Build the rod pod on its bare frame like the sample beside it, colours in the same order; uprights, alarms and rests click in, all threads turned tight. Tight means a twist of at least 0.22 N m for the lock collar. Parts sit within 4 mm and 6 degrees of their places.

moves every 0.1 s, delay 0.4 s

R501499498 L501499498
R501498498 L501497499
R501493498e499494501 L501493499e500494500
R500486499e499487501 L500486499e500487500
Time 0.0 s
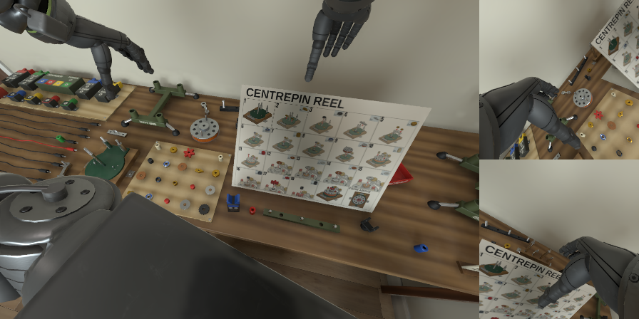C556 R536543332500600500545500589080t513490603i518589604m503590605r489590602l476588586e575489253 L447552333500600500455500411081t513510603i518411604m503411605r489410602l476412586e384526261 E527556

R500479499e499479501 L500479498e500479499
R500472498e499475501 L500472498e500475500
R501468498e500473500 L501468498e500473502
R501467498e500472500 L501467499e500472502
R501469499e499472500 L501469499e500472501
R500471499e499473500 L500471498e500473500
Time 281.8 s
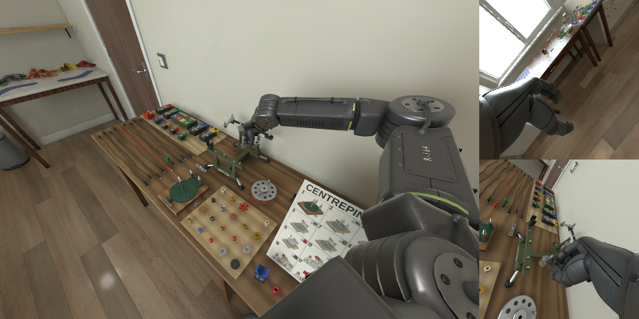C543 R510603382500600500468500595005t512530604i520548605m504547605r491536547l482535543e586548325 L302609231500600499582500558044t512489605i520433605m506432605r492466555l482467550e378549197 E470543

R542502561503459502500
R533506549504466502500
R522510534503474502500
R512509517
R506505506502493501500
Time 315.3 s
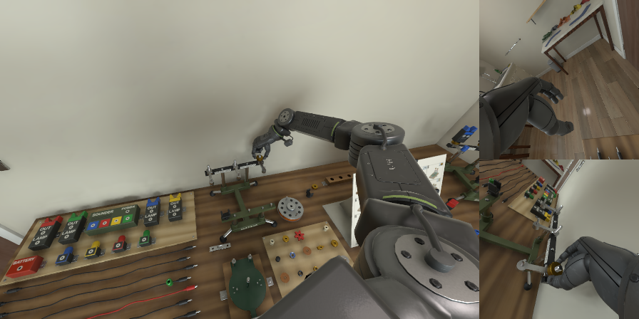C543 R523629391501600499400501509013t513521605i512559606m505536562r492533555l482533550e578564329 L302608231500600499582500558044t512489605i520433605m506432605r492466555l482467550e378549196 E470543

R500498498501552501500t503517495r500500498
R500498499501555501500m500500497r500500498l500500498
R500498500502559501500e487499508
R500498500502563501500t504517495m500500497r500500498l500500498
R501498500502566500500
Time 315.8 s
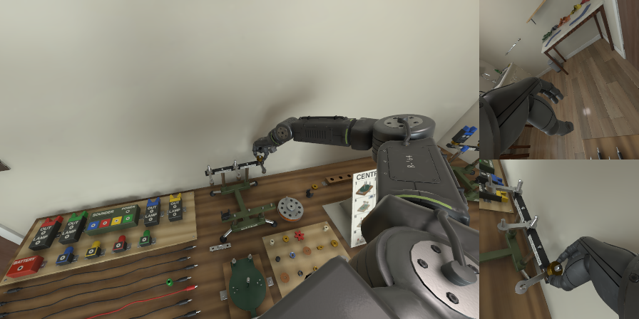C543 R523629391502600499430502571011t512523604i513557605m505536558r492533552l483533547e586557325 L302608231500600499582500558044t512489605i520433605m506432605r492466555l482467550e378549197 E470543

R501498500502567500500t505517495m500500498r500501498l500501498e460503520
R500498500501565499500e451498522
R500498499501550499500
Rm500501499r499501499l500501499
R502499498500512499500
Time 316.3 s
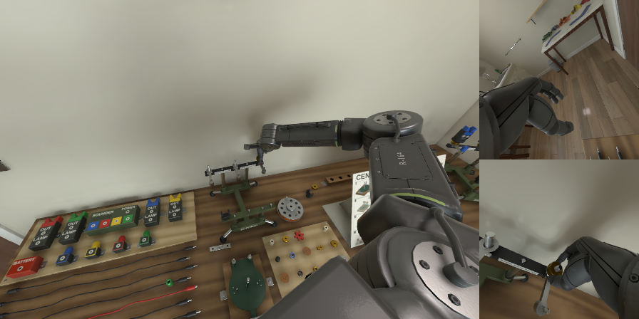C543 R523629391500600499507501600011t512523604i514557605m505536554r492533550l482533545e582557327 L302608231500600499582500558044t512489605i520433605m506432605r492466555l482467550e378549197 E470543

hold
R502499499
Rm500501500r500501499
Rt502515496i501486496
Rt501506499i500495499m500500499
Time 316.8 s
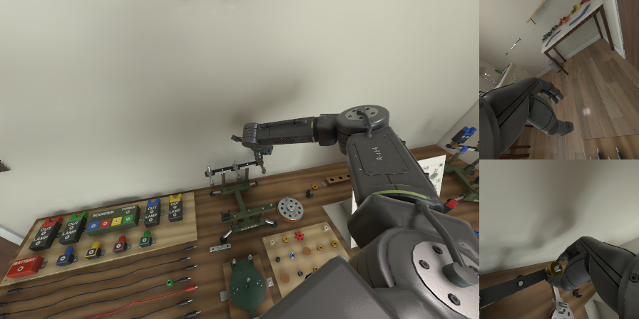C543 R523630391500600500556500583012t513522604i513557605m505537553r491535548l482535543e570557333 L302609231501600499582500558044t512489605i520433605m506432605r492466555l482467550e379549196 E470543

R501499499500497500500t500499500i500501500m500499500r500499501
R501499499500480500500e512496496
R502499499500460500500t501498500i501501500
R502499499499444500500t500498500i500502500
R502500499499436500500t500496500i501504500e538497483
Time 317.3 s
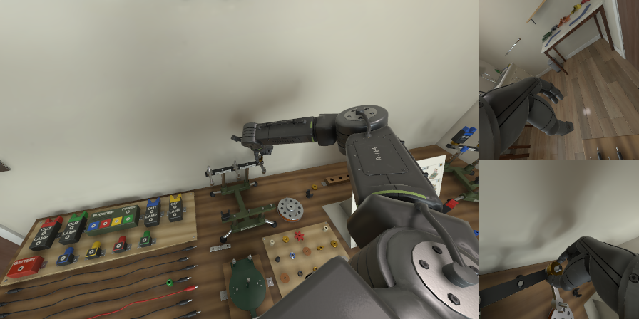C543 R523630391500600500556500583013t513522605i513557606m505538552r491535547l482535543e569557333 L302609231501600499582500558044t512489605i520433605m506432605r492466555l482467550e379549196 E470543

R502500499500434501500i500503500
R501500499500434501500
R501499499500438502500m500500504r500500502l500499503
R501498500501443502500m500500505
R501497502501447502500i500499500
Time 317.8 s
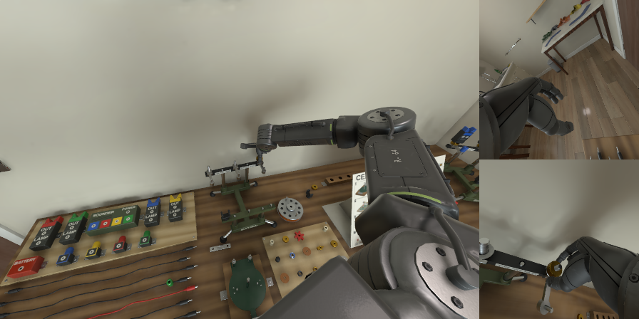C543 R523630391501600499498501600019t513518605i514562606m505537553r491534548l482535543e579555329 L302609231501600499582500558044t512489605i520433605m506432605r492466555l482467550e378549197 E470543

R502498502501448502500t499500500i499499500m500500504r500500502l500500502
R501498501500444502500m500500504l500500502
R500498499500440502500
R498498498501453503500r500500502l500500501
R498498498501472503500l500500501
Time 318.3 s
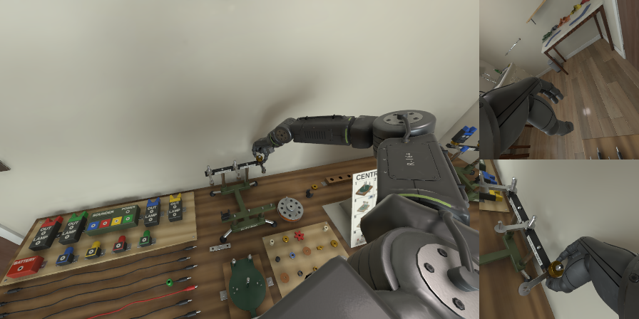C543 R523630391502600499424502565021t513516605i513562606m505537558r492534550l482534546e586555325 L302609231500600499582500558044t512489605i520433605m506432605r492466555l482467550e378549197 E470543

Rm500500501
Rr500500502l501500501
hold
hold
Rr500500501l500499501
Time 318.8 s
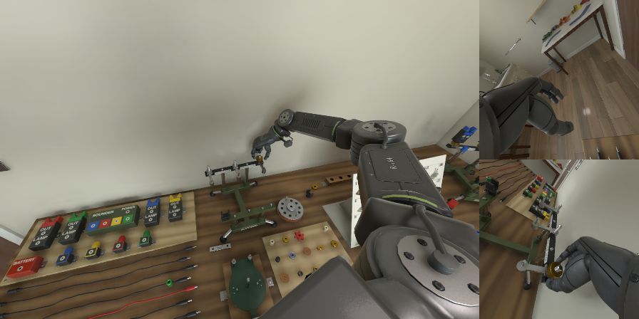C543 R523629391500600500400500508021t512516605i513562606m505537561r492534553l481534548e579563328 L302609231501600499582500558044t512489605i520433605m506432605r492466555l482467550e379549196 E470543

hold
R501500499
hold
R502500499
hold
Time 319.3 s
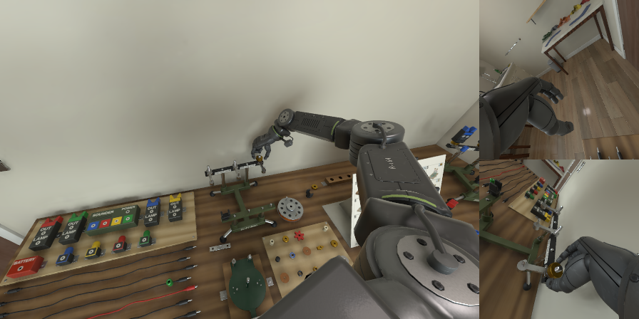C543 R523629391500600500400500507020t512516605i513562606m506537562r492534555l482533549e578563329 L302609231500600499582500558044t512489605i520433605m506432605r492466555l482467550e378549197 E470543

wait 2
R500500499t500503500i500496500
R500499499500501500500t500506500i500493500
R499499500i500493500
R500499500500505500500t500505500i500498500
R500500500500522499500t500502499i500495499
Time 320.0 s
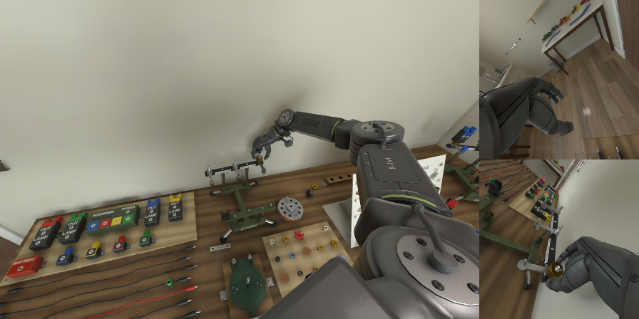C543 R523629391500600500400500507020t512516605i513562606m506537562r492534555l482533549e578563329 L302609231500600499582500558044t512489605i520433605m506432605r492466555l482467550e378549197 E470543

R502500500500542499500t501508498i502489497r500500499
R501500499500552500500t501515496i502483495m500500497r500500497l501500498e524479488
R501499498501554501500t502519494i503480493
R500499498501551501500
R500499498501550501500t503517495m500500497r500500498l501500498e503490498 Le500499503
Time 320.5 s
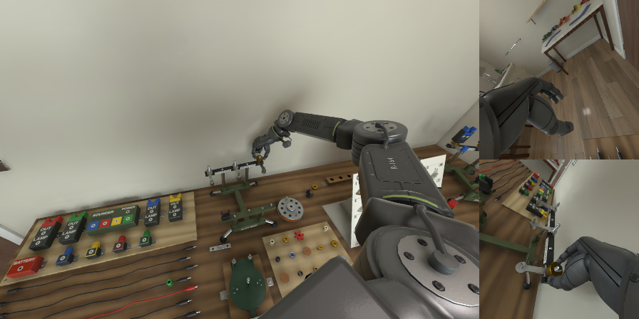C543 R523630391501600499402501520014t512521605i512557606m506537562r492534555l482533549e579563328 L302609231501600499582500558044t512489605i520433605m506432605r492466555l482467550e378549196 E470543

R500499499501553501500r500500498
R500498500501559501500t504518495m500500497r500500498l500500498
R500498501502564501500
R500498500502567500500m500500498r500500498l500500498
R500498500502568499500e459501520
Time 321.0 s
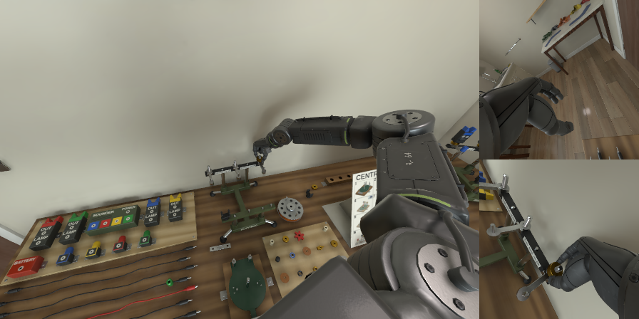C543 R523630391502600498441502580012t511522604i513556605m506537558r492534552l483533547e585555325 L302609231500600499582500558044t512489605i520433605m506432605r492466555l482467550e378549197 E470543

R500498500501566499500m500500498r500501498l500501498e450497522
R501498500501551499500
R501498499
R501499498500513499500
Rm500501499r500501499l500501500
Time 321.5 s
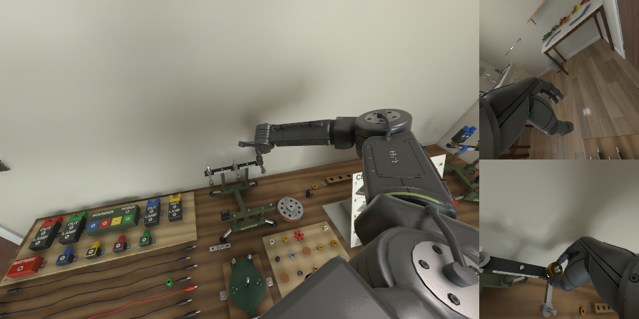C543 R522630391499600499526501597012t512522604i513556605m506537555r492534549l482533544e578557329 L302608231500600499582500558044t512489605i520433605m506432605r492466555l482467550e378548197 E470543

hold
R501499499
Rt502511497i501489497
R501499500500499500500t500502500i500498500
Rt500499500i500501500
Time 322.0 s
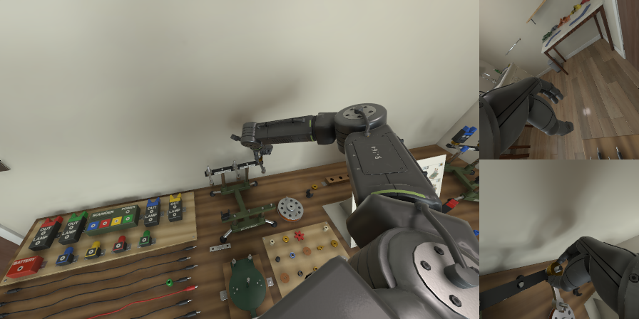C543 R522629391500600500558500582012t512522604i513556605m506537553r492535548l482534543e568556333 L302608231500600499582500558044t512489605i520433605m506432605r492466555l482467550e378548197 E470543

R501499499500498500500t500499500i500501500
R501499499500491500500t500498500i500502500
R501499499500474500500t500498500i500502500e516496495
R502500499500457500500t501496500i501504500m500499503r500499502l500500501
R502500499500445500500t501497500m500500505r500499503l500498504
R502499498500440501500m500500505l500499503
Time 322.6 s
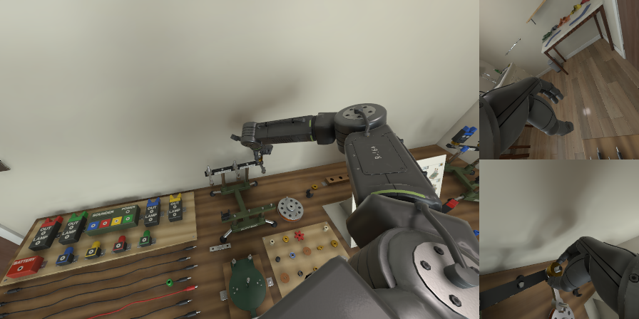C543 R523629391500600500557500582015t511520605i512558606m506538553r492536547l482535543e569556333 L302609231501600499582500558044t512489605i520433605m506432605r492466555l482467550e378548197 E470543

R502499498500439501500m500500505r500499505e530497485 Le500499503
R502499499500440501500m500499504l501499503
R501499500500443501500m499499504r500500504
R501499501500447501500r500500502
R501498501501452502500t500501500m500500501l500500501
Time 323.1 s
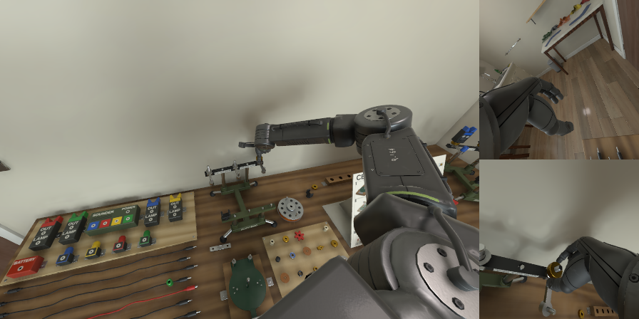C543 R522630391501600499505501600021t512516605i513562606m506537557r492535550l482533546e579555329 L302609231501600499582500558044t512489605i520433605m506432605r492466555l482467550e378548197 E470543

R501498501501453502500l500500501
R501498501501450502500
R500498500501453502500
R499498499501466502500
hold
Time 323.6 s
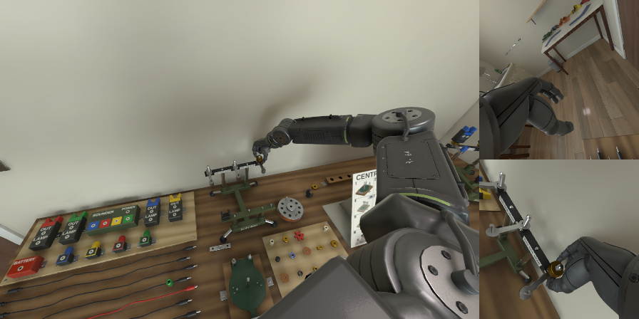C543 R523630391502600498432503574021t512516605i513563606m505536562r492534555l482532549e585554326 L302609231501600499582500558044t512489605i520433605m506432605r492466555l482467550e378548197 E470543

hold
hold
hold
hold
hold
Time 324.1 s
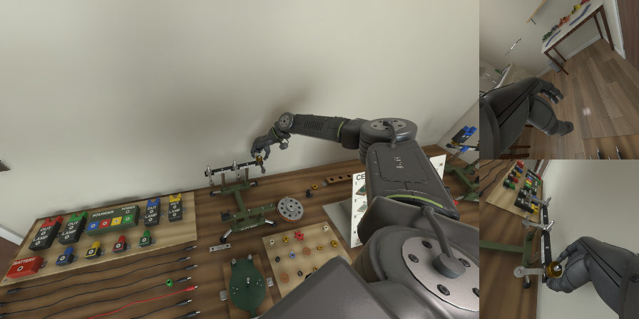C543 R523629391500600500404500527020t512517605i513563606m505536562r492534555l482532550e581561327 L302609231500600499582500558044t512489605i520433605m506432605r492466555l482467550e378548197 E470543

Rt500505500i499494500
R500500499499501501500
R500500499499502501500t500505500i500493500
R501500499500505500500t500502500i500498499
R501500499500520499500t501507499i501491498e506490498
R502500499500536499500t502514496i502485495m500500498r500500498l500501498
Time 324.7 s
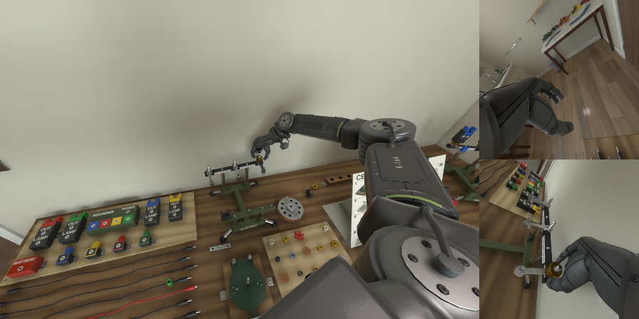C543 R523629391500600500404500526018t512518605i513561606m505536562r492534555l482532550e581561327 L302609231500600499582500558044t512489605i520433605m506432605r492466555l482467550e378548197 E470543

R501500498500546500500t502518494i503480493m500500497l501500498
R501500498501547501500i503481494r500500497l501500498
R500499498500547501500m500500497l501500498e503489499
R499499499500548501500t504517495i503483495r500500498l500500498
R499499500501552501500m500500497r500500498l500500498
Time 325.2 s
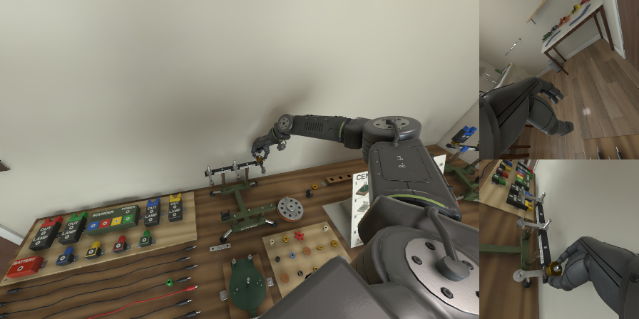C543 R523630392501600499410502544012t512522605i513557605m506536562r492534555l482533549e583559327 L302609231500600499582500558044t512489605i520433605m506432605r492466555l482467550e378548197 E470543

R499499500502557500500e483501510
R500498500502560500500i502482494m500500497r499500498l500500498
R500498500501562500500
R500499500501562499500e458501520
R500499500500559499500t505518495m500501498r500501498l500501499
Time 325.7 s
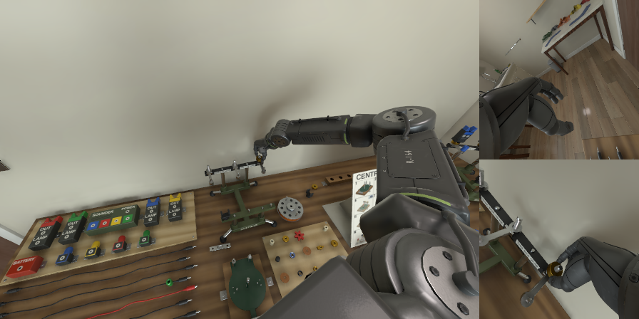C543 R523630391500600498457502590012t510522604i514556605m506537557r492534551l483533546e585554326 L302608231500600499582500558044t512489605i520433605m506432605r492466555l482467550e378548197 E470543

R500499499500543499500
hold
hold
hold
Rt506518495r500501499l500501499
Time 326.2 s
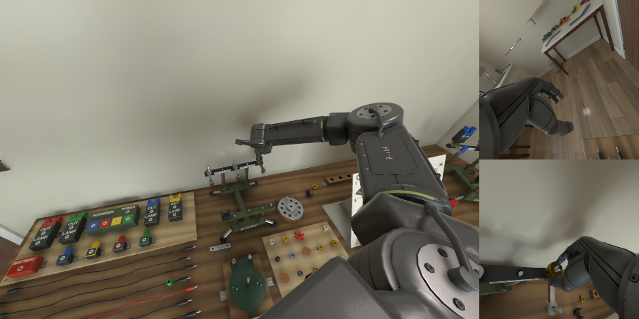C543 R523630392499600500539501592012t511522604i513556605m506537554r492534549l482533544e573555332 L302609231500600499582500558044t512489605i520433605m506432605r492466555l482467550e378548197 E470543

hold
hold
Rt504513496i501487496r500501500
R500499499500496500500t501505499i500495499r500500501
R500499499500477500500t500499500i501500500r500499500e514496496
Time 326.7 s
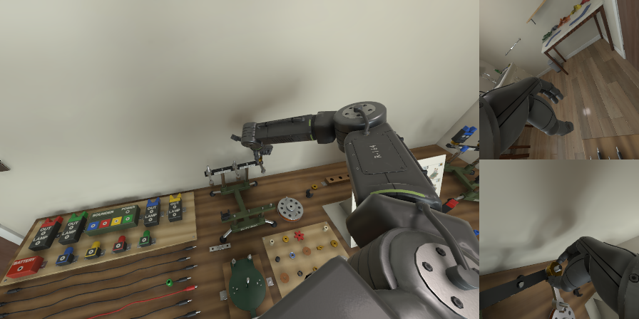C543 R522630391499600500557500582012t512522604i513556605m506538553r492535547l482534543e568555333 L302608231500600499582500558044t512489605i520433605m506432605r492466555l482467550e378548197 E470543

R501499499500456500500t500499500i501501500r500499500 Le500503501
R501499499500440500500t500498500i501501500
R502500498500433501500t500498500i500502500e539497482 Le500503501
R502499498500433501500t500496500i500503500
R502500498500435501500e524501487
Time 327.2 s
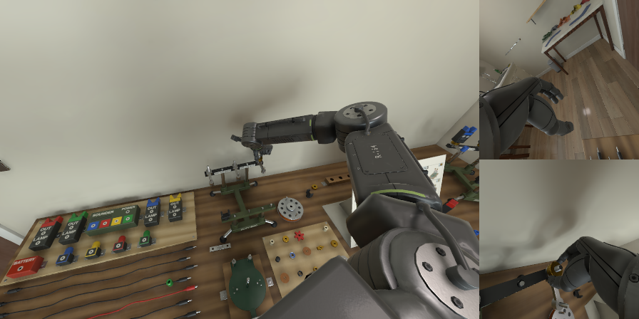C543 R522630391500600499552501585014t512521604i512558606m506538553r492535547l482535542e569555333 L302609231501600499582500558044t512489605i520433605m506432605r492466555l482467550e378548197 E470543

R502499500501440502500m500500502r500500501l500500501
R502499501501445502500m500499503
R501497503501448502500r500500502l500500502
R501497502501448502500m500499504l500500503
R500498500501457502500m500500504r500501504l501498504
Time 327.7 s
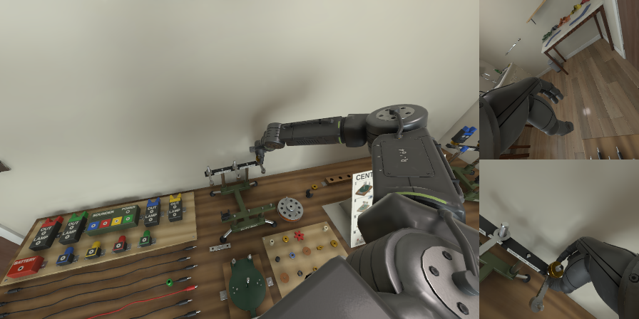C543 R522630391501600498467502594020t512517604i513561606m506538553r492535547l482535542e583554327 L302609231500600499582500558044t512489605i520433605m506432605r492466555l482467550e378549197 E470543

R499498499501472503500m500500505r500500503l500499503
Rt501500500
Rm500500503r500500502l500500501
Rl500500501
Rr500499503l501499502
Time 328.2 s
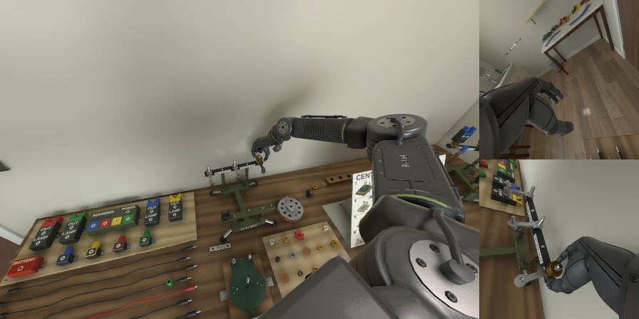C543 R523630392501600499412502547020t512516604i513562606m506536558r492535550l482534546e584559326 L302609231500600499582500558044t512489605i520433605m506432605r492466555l482467550e378549197 E470543

Rt500503500i500496500
R501500499501501500500t500505500i500495500
Ri500495500l500500501
R501499498501502499500t500504500i500494500
R501499498500506499500t499500500i500498499
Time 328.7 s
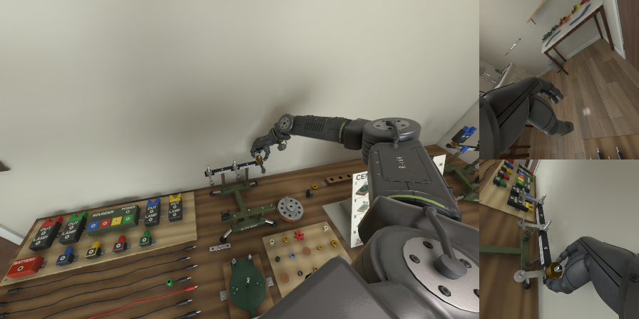C543 R522630392499600499407500537020t513516604i513562606m506536562r492534554l482533549e583560327 L302609231500600499582500558044t512489605i520433605m506432605r492466555l482467550e378549197 E470543

R501500499500520499500t501507499i501491498m500500499r500500499l500500499
R502500499500535499500t502514496i502485495m500500497r500500497l501500498
R501499499500544500500t502518495i502482494
R501499498501546501500m500500497l501500498
R500499498501548501500t502517495i502482494m500500497r500500498l500500498
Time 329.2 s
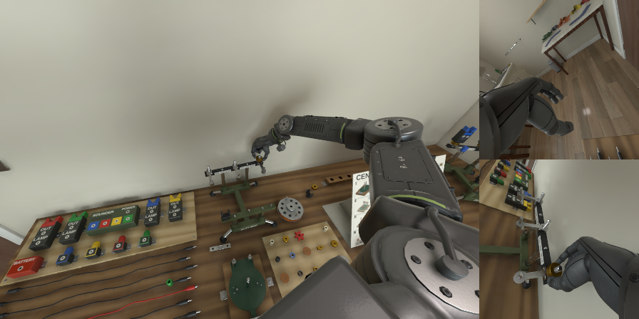C543 R522630391500600500409500540015t512519605i513557606m506536562r492534555l482533550e583560326 L302609231500600499582500558044t512489605i520433605m506432605r492466555l482467550e378549197 E470543

R500499500501548501500r500500498l500500498
R501498501502541501500m500500497r500500498l500500498
R501498501502532501500
R501498500502525501500m500500497r500500498l500501498
R501499500501522501500t503512497i502488497r500500498
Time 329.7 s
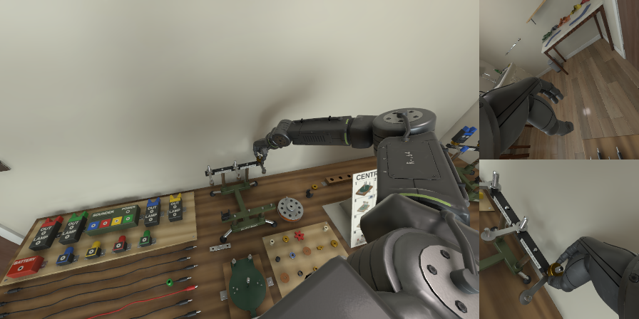C543 R522630391501600499448502585012t512522604i513556605m506537558r492534552l483533547e586554325 L302609231500600499582500558044t512489605i520433605m506432605r492466555l482467550e378549197 E470543

R501499499500521500500t502508498i501492498m500501498
R501499499500524500500r499501499l500501499
R500499499500535500500
R500499499500544500500e470501514
R500499499500541500500
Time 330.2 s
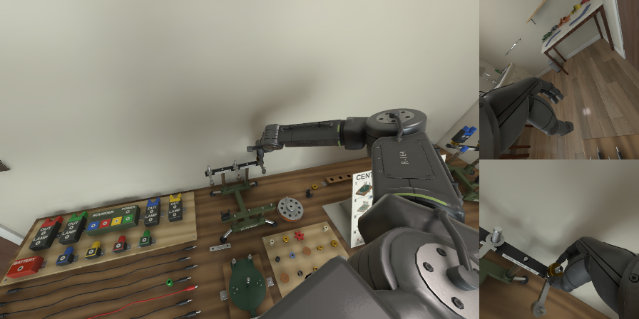C543 R522630391500600501488499599013t512521604i513556605m506537554r492533549l482534544e583556327 L302609231500600499582500558044t512489605i520433605m506432605r492466555l482467550e378549197 E470543

R500499499500533500500t502510498i501490497r500501499
R501499499500525500500t502512498i501488497e477499509
R501499498500522500500t502513497i502486496r500501499l500501499
R501499498500520499500t503515496i503485495r500501499e477494508
R501499498500519499500t502508498i502489497
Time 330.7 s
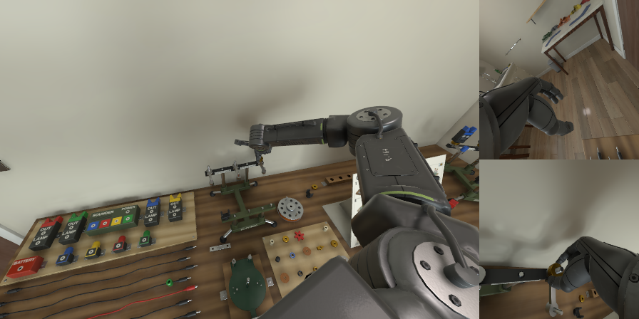C543 R522630391500600500537500593013t512521604i513556605m506538553r491534548l482534544e575556331 L302609231500600499582500558044t512489605i520433605m506432605r492466555l482467550e378549196 E470543

R501499499500513500500i501490498e483494506
R501499499500507500500t502509498i501489497
Rt502511497i501486496
R501499498t502506499i501491498
Rt502507498i501490497
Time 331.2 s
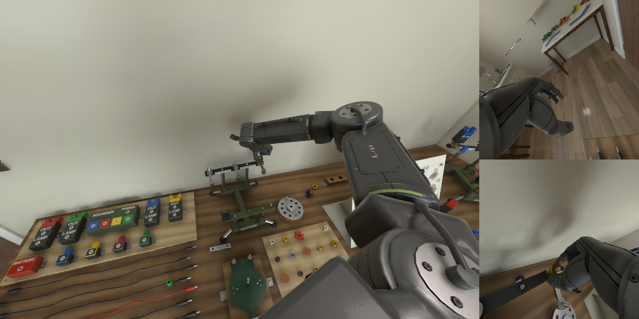C543 R522630391500600500563499577012t512522604i513557605m506538553r492536547l482535543e567555334 L302609231500600499582500558044t512489605i520433605m506432605r492466555l482467550e378549196 E470543

Rt501509498i501489497
Rt500504499i500494499
R500499499500499500500t499500500i500500501
R501499499500486500500t500499500i500501500
R501499499500467500500t500498500i500501499
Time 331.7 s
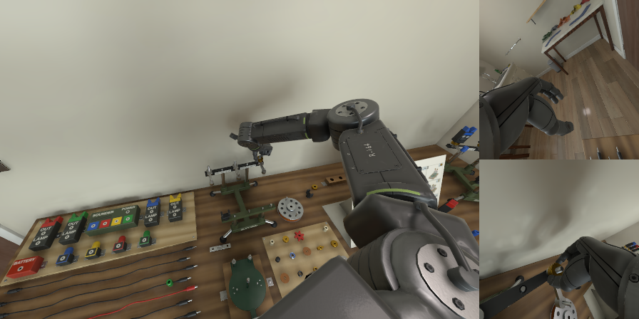C543 R522630391500600500566499575013t513522604i513557605m506538553r492536547l482535543e565554334 L302609231500600499582500558044t512489605i520433605m506432605r492466555l482467550e378549196 E470543

R502500499500449500500t500497500i500501499
R502500499500439500500t500496500i500503500e541497483
R502499499500435500500
R502499499499435501500i500503500m500499502r500500501l500500501
R501499499500437501500m500500505r500498505l501497503
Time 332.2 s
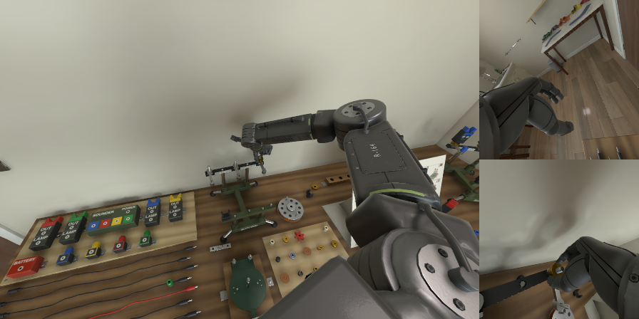C543 R522630391501600500550500587015t513520604i512559605m506538553r492536547l482535543e568554333 L302609231501600499582500558044t512489605i520433605m506432605r492466555l482467550e379549196 E470543

R501499499500442501500i500501500m500500505r500499504l500499503
R502498500501447501500m500500505l500499504
R502498502501452501500m499500504r500500502l500499503
R502498502501452501500i500499500m499500504l501499503
R501498501500449501500m500500502r500500502l501499502
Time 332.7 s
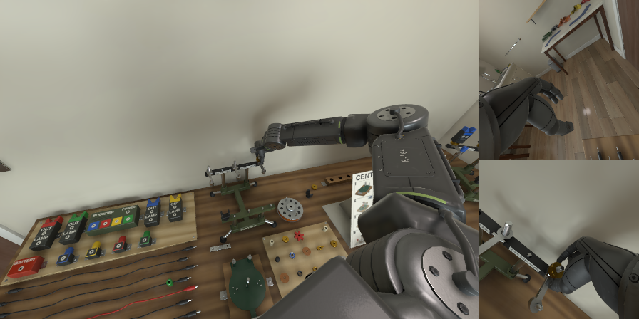C543 R522631391501600499463502593020t512517604i512563605m506537556r492534550l482534545e583553327 L302609231500600499582500558044t512489605i520433605m506432605r492466555l482467550e378549197 E470543

R500498500500454502500r500500502
R499498499501469503500m500500501l500500501
Rr500500502
R500499498501495501500
hold
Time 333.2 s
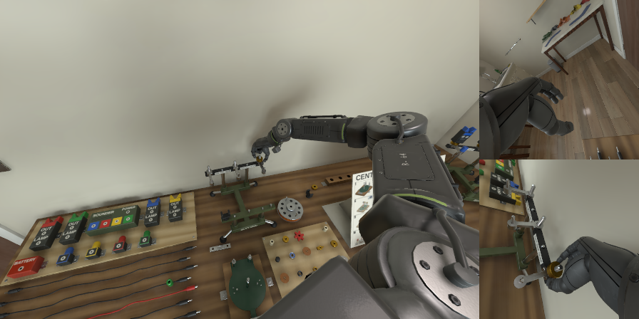C543 R523630391503600499412503547020t512517604i512562606m505537562r492534553l482533549e584557326 L302609231500600499582500558044t512489605i520433605m506432605r492466555l482467550e378549197 E470543

hold
Rt500502501i500496500
R501499499499501500500t500504501i500494500
R502499499t500505500i500494500
R502499499499505500500t500506500i500494500
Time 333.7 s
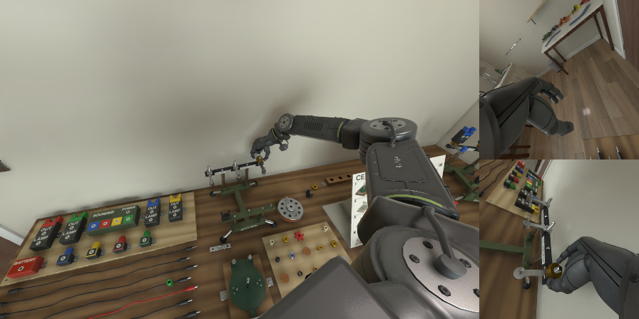C543 R522630391500600501404500528020t512517604i512562606m505537562r492534555l482533550e582561327 L302609231500600499582500558044t512489605i520433605m506432605r492466555l482467550e378549197 E470543

R503500499500519500500t501505499i501495499
R502500499500536500500t501511497i502489496m500500498r500500499l500500499
R502500498500546500500t502517495i503482494m500500497r500500498l501500498
R501499498501548501500t502517495i503481494e506484497
R500499498500548501500m500500497r500500498l501501498e503494498 Le500501502
